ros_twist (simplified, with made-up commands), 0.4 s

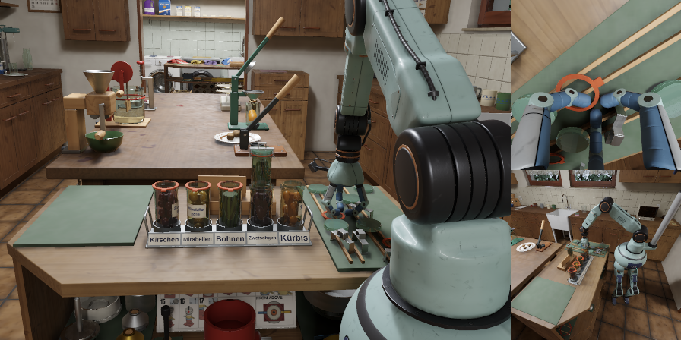R -261 -498 17, 0 0 -100, -100 -10 1, 17, tips 0 -17 132, 14 8 132, -14 8 132. Base. Camera 407 341 465, -42 -86 -30, -90 43 3

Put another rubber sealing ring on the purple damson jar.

twist: {linear: {x: 0.000, y: 0.001, z: -0.002}, angular: {x: 0.00, y: 0.00, z: 0.00}}
gripper: {position: 0.008}
thumb: {thumb_x: 0.000, thumb_y: 0.013, thumb_z: -0.001}
index: {index_x: -0.008, index_y: -0.004, index_z: 0.000}
middle: {middle_x: 0.009, middle_y: -0.005, middle_z: 0.000}
cmd_vel: {linear: {x: 0.000, y: 0.000}, angular: {z: 0.000}}
